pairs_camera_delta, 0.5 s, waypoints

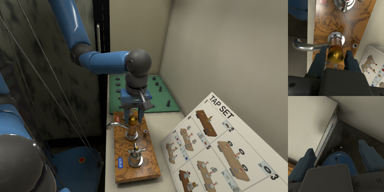R -133 280 239, 8 91 42, -66 36 -66, 94. L -41 87 533, -11 82 56, 97 -2 23, 40. Base. Camera 511, 11 -82 -56

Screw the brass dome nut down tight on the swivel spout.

R: position x=+0 y=+0 z=+0 | L: position x=+0 y=-1 z=+0 rotation rx=+0.4 ry=-4.4 rz=-2.9 grip=-17 | base forward=+0 left=+0 turn_left=+0.0
